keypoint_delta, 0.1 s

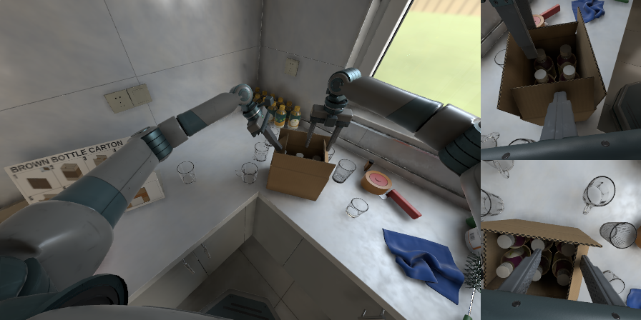R 320 474 538, 1 100 -1, 95 -1 -30, 72. L 157 480 534, 61 77 -19, -30 0 -95, 0. Base. Head 12 46. Camera 695, 0 72 69, 100 0 0

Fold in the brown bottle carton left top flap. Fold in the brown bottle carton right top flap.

R475528508503499499495501502 L526530492501500500501500500
